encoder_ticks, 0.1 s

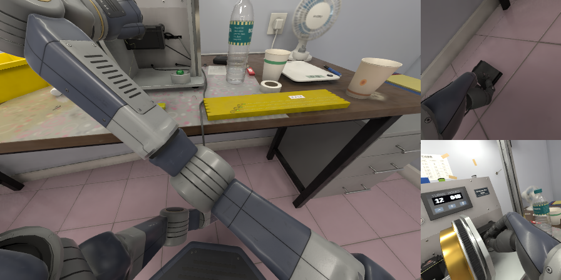R joints -56 98 -21 41 133 84 -82, 524 265 914, 77 48 -42, 63 -66 41, 0, tips 15 42 125, 24 48 125, 7 48 126, -10 42 57, -22 41 52. L joints -31 38 -62 11 -4 -25 86, 488 -55 35, -4 0 -100, -99 12 4, 0, tips 33 -78 94, 29 -110 121, 5 -41 64, -9 -38 59, -22 -38 54. Torso joints 77. Base. Head 6 43. Camera 114 9 944, 73 7 -68, 10 -100 0
1408,3158,1809,2519,3566,3008,1117,0,15,42,125,24,48,125,7,48,126,-10,42,57,-22,41,52,1700,2478,1338,2169,2003,1768,3023,0,33,-78,94,29,-110,121,5,-41,64,-9,-38,59,-22,-38,54,77,0,0,2048,2111,2536

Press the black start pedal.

1408,3159,1809,2518,3567,3008,1117,0,16,51,122,22,44,123,6,44,124,-11,42,57,-21,41,52,1694,2481,1350,2157,2027,1771,2993,0,33,-78,94,29,-110,122,5,-41,64,-9,-37,60,-22,-38,55,77,0,0,2048,2111,2536
